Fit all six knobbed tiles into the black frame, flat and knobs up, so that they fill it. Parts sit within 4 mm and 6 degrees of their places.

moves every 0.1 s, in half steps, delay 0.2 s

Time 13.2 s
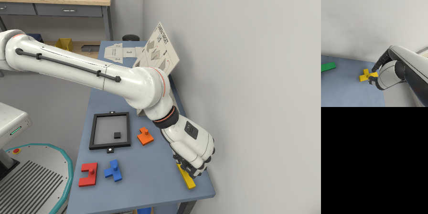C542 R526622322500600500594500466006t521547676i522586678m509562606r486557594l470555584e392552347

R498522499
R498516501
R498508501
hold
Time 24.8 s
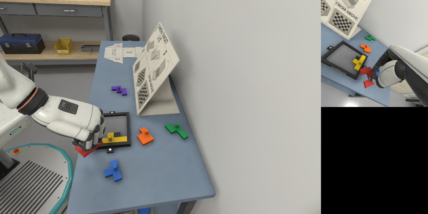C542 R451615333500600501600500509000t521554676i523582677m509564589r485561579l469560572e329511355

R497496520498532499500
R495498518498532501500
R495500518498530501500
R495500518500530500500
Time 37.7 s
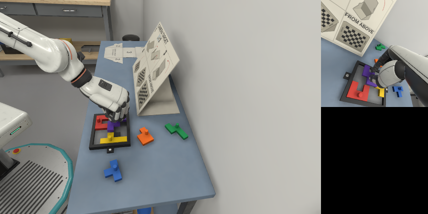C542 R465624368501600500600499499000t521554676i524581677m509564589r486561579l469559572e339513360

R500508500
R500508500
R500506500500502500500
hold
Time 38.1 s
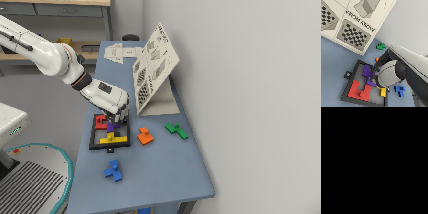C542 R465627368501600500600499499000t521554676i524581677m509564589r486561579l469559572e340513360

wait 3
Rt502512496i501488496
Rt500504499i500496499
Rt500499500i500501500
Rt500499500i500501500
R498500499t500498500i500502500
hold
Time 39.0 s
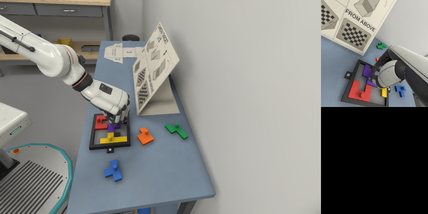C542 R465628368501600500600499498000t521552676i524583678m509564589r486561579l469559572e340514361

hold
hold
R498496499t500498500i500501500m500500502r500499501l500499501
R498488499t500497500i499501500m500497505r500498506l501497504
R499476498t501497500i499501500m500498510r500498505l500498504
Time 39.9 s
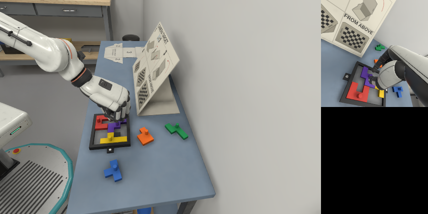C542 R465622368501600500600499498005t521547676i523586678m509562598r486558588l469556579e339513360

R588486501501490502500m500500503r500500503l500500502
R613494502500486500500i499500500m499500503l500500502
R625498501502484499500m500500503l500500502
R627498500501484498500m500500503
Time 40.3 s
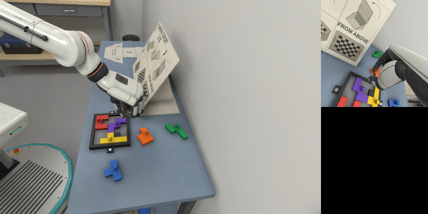C542 R481618368500600500600500505005t521547676i522586678m509561601r486558593l469556582e348516360

R621498500501486496500l501499501
R609500501501488496500l501499501
R594502501501488496500
R582506501501490496500
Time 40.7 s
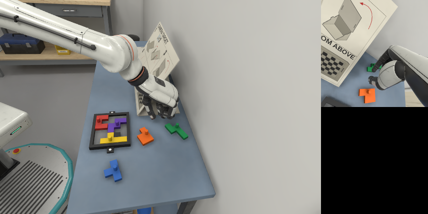C542 R508618368498600500599502517005t521547676i522586678m509561605r486557594l470556584e373530359

R556510500501494496500
R531510499
R514508498
R504506499501500496500
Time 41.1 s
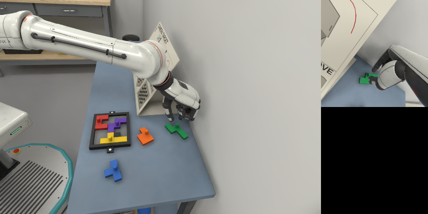C542 R523620368498600499597502523005t521547676i522586678m509561605r486557594l470555585e389547358

hold
R498500499
hold
hold
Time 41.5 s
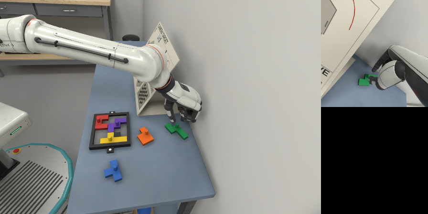C542 R524622368500600500597500523005t521547676i522586678m509561605r486557594l470555585e390548358

hold
R500504500
R500512500
R498522501
R498524499
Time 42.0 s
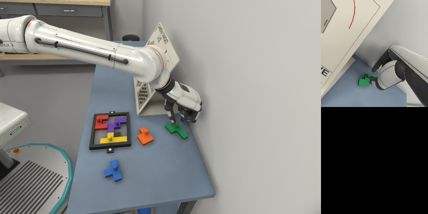C542 R525623368500600500597500523005t521547676i522586678m509561605r486557594l470555585e390548358

R498522499
R498516499
R498508499
hold
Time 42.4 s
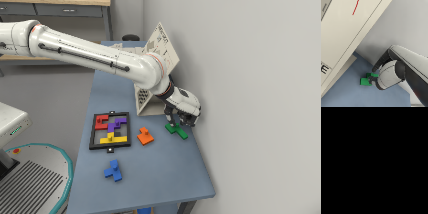C542 R525628368500600500597500523005t521547676i522586678m509561605r486557594l470555585e391550358

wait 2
Rt500504500i500496500
hold
Ri501496500
Rt500503500i501496500
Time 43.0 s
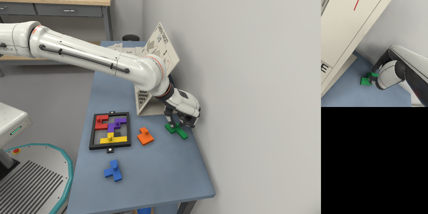C542 R525629368500600500597500523003t521549676i522585678m509561605r486557594l470555585e391550358

Rt500499500i500499500
Rt501506498i501494498m500500499r500500499l500500499
Rt501513496i502488495m500500496r500500496l501500496
Rt502518494i503484494m500500495
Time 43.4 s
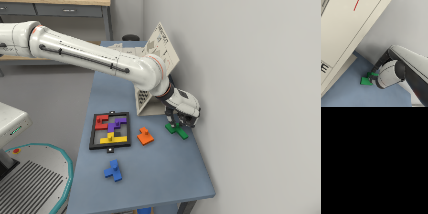C542 R525629368500600500597500523001t521550676i523582678m509561605r486557594l470555585e391550358

R496492499m500500495r500500496l501501496
R493482498500498500500m500500495r500500496l501501496
R482466497500494500500m500500496r500500496
R469452493500490500500i502484494m500500496r500501496l500501497
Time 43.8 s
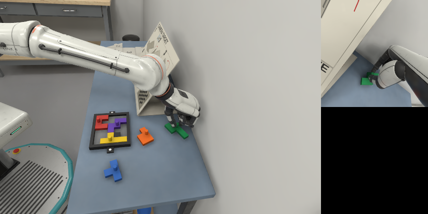C542 R525628368500600500597500524000t522552676i524581677m509562599r486557589l470556580e391549358

R445442491502482499500m500500496r500501496l500501497
R419440488501470502500
R400448492501460502500m500500496r499501496l500501497
R387462500501454502500
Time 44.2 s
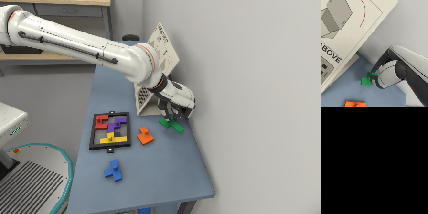C542 R516618367501600500594499534000t522552676i523581677m509562594r486558584l470557576e385542357

R379478508501446502500m500501497r499501497l500501498
R378488519503442503500
R379496527502440506500m500502498r500502499l500501499
R381502533502438506500
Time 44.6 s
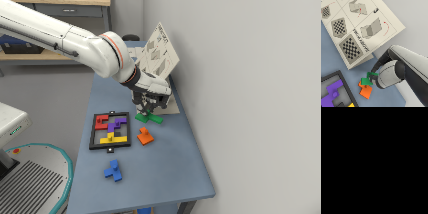C542 R492612368503600499575499566000t522552676i523581677m510563590r486559580l469558573e369528354

R387510533502438506500
R400516529502444506500
R423522523502458506500
R444528516502470506500
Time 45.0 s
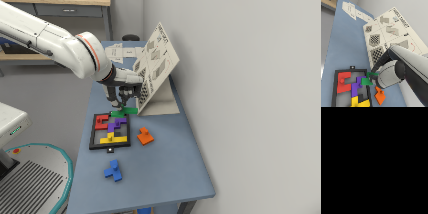C542 R467613375503600499540499592000t522552676i523581677m510564589r486560580l469559572e359521355

R467532510502482506500
R485534505
R494528500
R498520499
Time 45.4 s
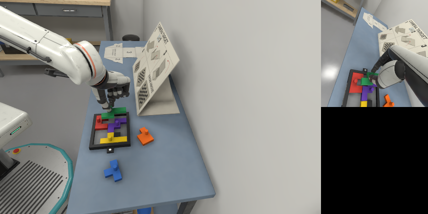C542 R458619379502600500521500598000t522552676i523581677m510564589r486560580l469559572e357520355

R498510499501500502500
hold
hold
hold
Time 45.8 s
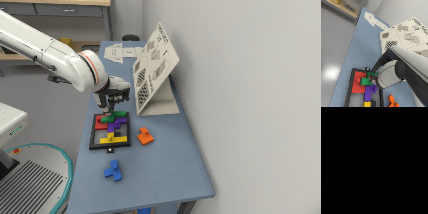C542 R457624379500600500521500598000t522552676i523581677m510564589r486560580l469559572e360521355

R498498499501502498500
R498498499503508497500
R497500497503508497500
R497502497502506499500
R499502498
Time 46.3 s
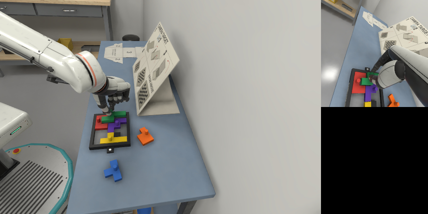C542 R457624379501600502524498597000t522552676i523581677m510564589r486560580l469559572e359521355

R499506498
R498508499499500498500t503516495i502485495r499501499
R496508499
R496508501
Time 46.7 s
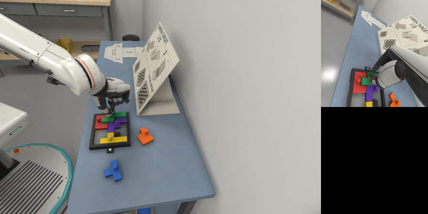C542 R458625378501600502526498597000t522552676i523581677m510564589r486560580l469559572e359521355

R498508501
R499506498
R498502499
hold
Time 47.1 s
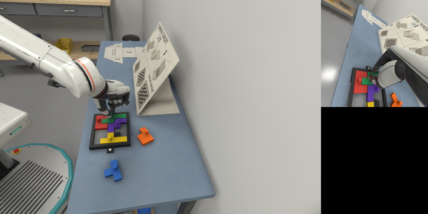C542 R457628379502600502526498597000t522553676i523581678m510564589r485561579l469559572e359521355

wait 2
Rt501508498i501492498
Rt500501500i500499500
Rt500499500i500501500
Rt500499500i500502500
Rt501498499i500502499
hold
Rt500499500
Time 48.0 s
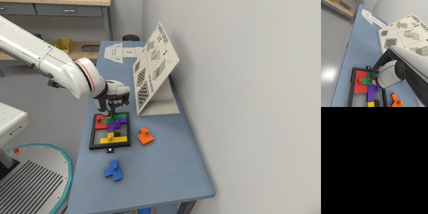C542 R457628379502600502526498597001t521551676i523583678m510564589r485561579l469559572e359521355

Rm500500501r500500501l500500501
R498492499t499499501i499502501m500500503r500499502l500499502
R498482499t499498501m499498510r500497509l501497507
R501470498m499499506r501498506l500498505
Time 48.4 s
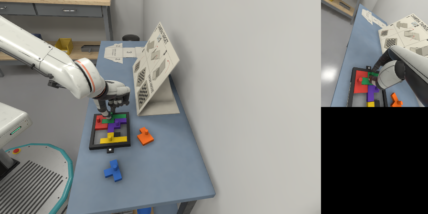C542 R457628379502600502526498597004t522549676i523584677m510564589r485561580l468559573e359521355

R505460494m499499510r500499504l501498507
R519460486500506500500t500499500m500500508r500498505l501499506
R541468469500516500500l502498504
R567480451499524502500r500499504l501500502
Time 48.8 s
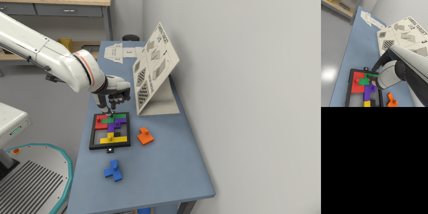C542 R459621378502600502526498596006t521547677i522586678m509562600r486558587l469556580e358520355

R589492434499532502500m500500502r500500503l501500501
R598502429498534501500r500501502l500500501
R592508431498532501500r500501502
R573510445498528499500
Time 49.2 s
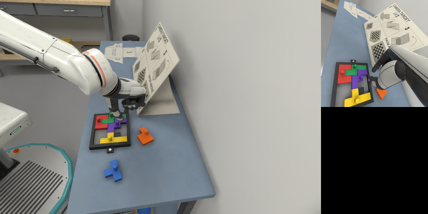C542 R475618366500600501545499589006t521546677i522586678m509562605r486556593l470555584e365525352

R547514463499518496500
R522512483498508494500
R508510493499504496500
R499504498
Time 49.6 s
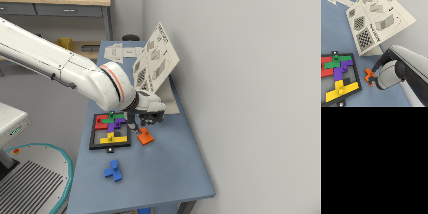C542 R488621356499600501559500580006t521546677i522586678m509562606r486557594l469555584e375533347

hold
hold
hold
hold
